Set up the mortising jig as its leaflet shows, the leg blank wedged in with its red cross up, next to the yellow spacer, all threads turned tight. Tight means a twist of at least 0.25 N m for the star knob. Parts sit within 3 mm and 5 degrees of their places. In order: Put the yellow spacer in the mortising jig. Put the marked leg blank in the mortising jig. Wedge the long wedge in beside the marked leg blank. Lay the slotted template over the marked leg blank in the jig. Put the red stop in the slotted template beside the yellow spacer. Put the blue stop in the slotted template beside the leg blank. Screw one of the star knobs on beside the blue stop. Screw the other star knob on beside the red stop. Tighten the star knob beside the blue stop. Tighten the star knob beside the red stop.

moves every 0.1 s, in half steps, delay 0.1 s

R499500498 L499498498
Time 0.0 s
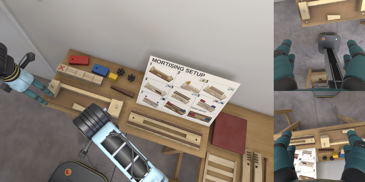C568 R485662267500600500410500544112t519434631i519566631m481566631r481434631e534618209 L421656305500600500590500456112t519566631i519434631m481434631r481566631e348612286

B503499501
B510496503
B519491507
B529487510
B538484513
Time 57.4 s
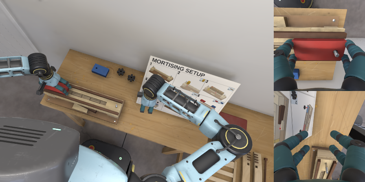C568 R531705310500600500486500401046t519469631i519531631m481531631r481469631e584633256 L420712332498600500404498530105t519560632i519440632m481439632r481560632e356633301

Lt500502500i500498500m500498500r500502500
Lt500503500i500497500m500497500r500503500
hold
hold
Lt500501500i500499500r500501500
Lt500501500m500499500r500501500
Lt500501500i500499500r500501500
Lt500501500r500501500
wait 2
L501484497
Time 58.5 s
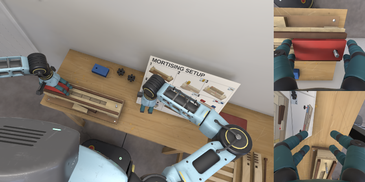C568 R531705310500600500486500401046t519469631i519531631m481531631r481469631e584633256 L420712332499600500404499530112t519566631i519434631m481434631r481566631e356633301

L504470501
L518458515
L536460533e527484539
L563470559500502500500
L587484581500504500500
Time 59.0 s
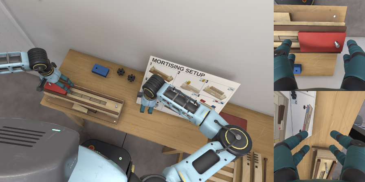C568 R531705309500600500486500401046t519469631i519531631m481531631r481469631e584633256 L424706335499600500404499530112t519566631i519434631m481434631r481566631e357631302

L605500592502506499500
L617512595502506499500
L622524591501506497500
L625534586501506497500
L621546576503508497500
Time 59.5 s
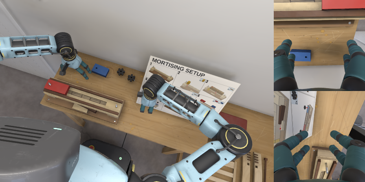C568 R531705310500600500486500401046t519469631i519531631m481531631r481469631e584634256 L446708354498600499406499533112t519566631i519434631m481434631r481566631e377631321

L618556567503508497500
L601564553
L582566539t500495500i500505500m500505500r500495500
L555560520
L530550509
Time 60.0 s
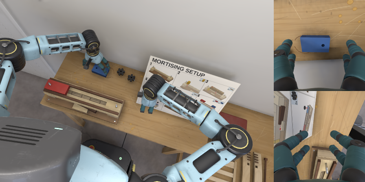C568 R532705310500600500486500401046t519469631i519531631m481531631r481469631e584634256 L467720367499600499407500537110t519563632i519437631m481437632r481563632e404639328

L511532503504502499500t500496499i500504499m500504499r500497499
L502516499t500496500i500504500m500504500r500496500
Lt500498501i500504501m500503501r500497501
Lt500490502i500517503m500516503r500483503
Lt500495500i500507501m500507501r500493501
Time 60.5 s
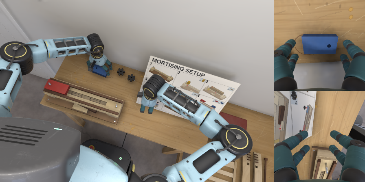C568 R531705310500600500486500401046t519469631i519531631m481531631r481469631e584634256 L470725368500600500407499538098t519557632i519443632m481443632r481557632e410643328

Lt500488500i500518501m500519501r500482501
Lt500505499i500492498m500493498r500508498
Lt500507499m500490498
L497500499
hold
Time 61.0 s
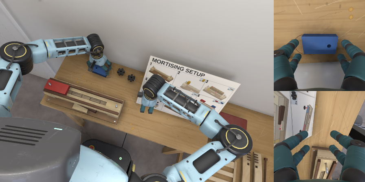C568 R531705310500600500486500401046t519469631i519531631m481531631r481469631e584634256 L470725368500600501407499538093t519555632i519447632m481447632r481554632e410643328

Lr500502499
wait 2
L499500498
L497506499
L497510499
L497512499500498500500
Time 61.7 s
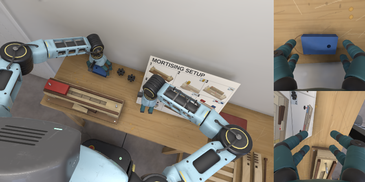C568 R531705310500600500486500401046t519469631i519531631m481531631r481469631e584634256 L470726368500600501407499538097t519557631i519443631m481443631r481557631e410643328

L499514498
L499514496
L499514496
L497514497
L497514499
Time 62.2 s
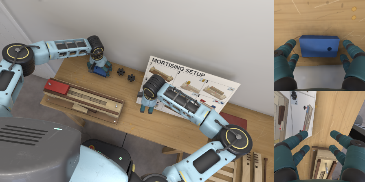C568 R531705310500600500486500401046t519469631i519531631m481531631r481469631e584634256 L470729368500600500407499537097t519557631i519443631m481443631r481557631e411645328

L499514498
L499510498
L499506498
hold
hold
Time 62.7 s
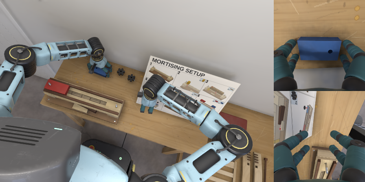C568 R531705310500600500486500401046t519469631i519531631m481531631r481469631e584634256 L470731368500600500407499537097t519557631i519443631m481443631r481557631e412646327

Lt500489500i500511500m500511500r500489500
L499500498t500494501i500509502m500509502r500491502
Lt500497500i500503500m500503500r500496500
Lt500499500i500501500m500501500r500499500
Lt500488500i500516500m500516500r500484500
Lt500479499i500531498m500531498r500469498
Lt500474498i500539495m500538495r500461495
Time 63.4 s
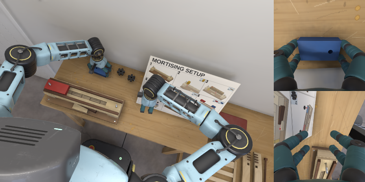C568 R531705310500600500486500401046t519469631i519531631m481531631r481469631e584634256 L470732368500600500407500537082t519549631i519450632m481450632r481549631e412646327

hold
Lt500476499m500538496r500463496
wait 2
L497480497
L498462494500502500500
L502438487500510500500
L508426474499522498500e482460508
L514424458500544500500e477456505
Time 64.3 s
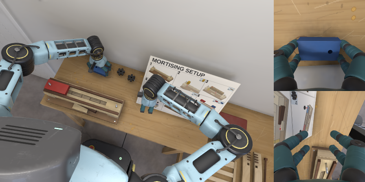C568 R531705310500600500486500401046t519469631i519531631m481531631r481469631e584634256 L470727367500600501408500538082t519548631i519451632m481451632r481548631e410644328

L518428444498568501500e480458504
L520438437498588501500e484466503
L521446434498600501500e495472504
L520456432498606501500
L522462432498608501500
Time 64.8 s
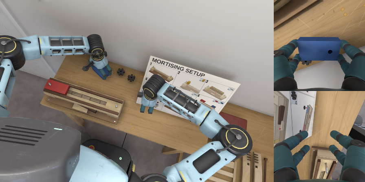C568 R531705310500600500486500401046t519469631i519531631m481531631r481469631e584634256 L473713357500600501435500576082t519548631i519451632m481451632r481548631e405635329

L522466432498608501500
L522470432500608500500
L521472434500608500500
L520474432500608500500
L520476432498608501500
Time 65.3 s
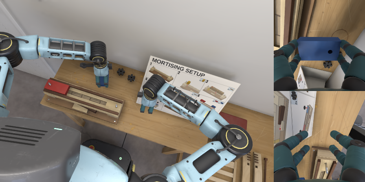C568 R531705310500600500486500401046t519469631i519531631m481531631r481469631e584634256 L478706343500600501507499600082t519548631i519451632m481451632r481548631e405632329

L520478432498610501500
L521482434500610500500e520484502
L521484434500610500500
L522484432500608500500
L522484432500608500500
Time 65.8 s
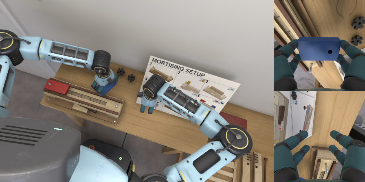C568 R531705310500600500486500401046t519469631i519531631m481531631r481469631e584633256 L483702330500600500575500566082t519548631i519451632m481451632r481548631e408629329

L522488432500608500500
L520490432498604501500
L518494438498592501500
L516496444498578501500
L512502454499556498500
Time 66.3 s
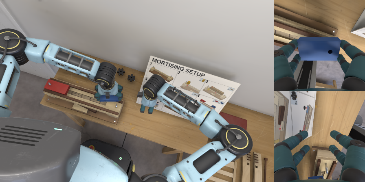C568 R532705310500600500486500401046t519469631i519531631m481531631r481469631e584633256 L487700316500600500600500496082t519548631i519451632m481451632r481548631e414628329

L510506465499536498500
L505508477
hold
hold
hold
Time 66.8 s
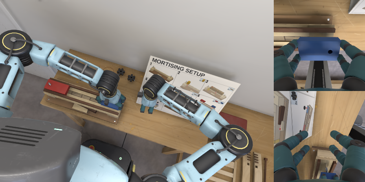C568 R532705310500600500486500401046t519469631i519531631m481531631r481469631e584633256 L490701310500600500595500470082t519548631i519451632m481451632r481548631e417629329

hold
L497500499
L499504498498500501500
L500508500
L500510500
L497512499
L497512499
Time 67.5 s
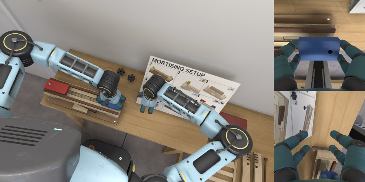C568 R532705310500600500486500401046t519469631i519531631m481531631r481469631e584633256 L490702310500600499595500470082t519548631i519451632m481451632r481548631e418630329

L497512499
L499512498
L499512498
L499512498
L497512499
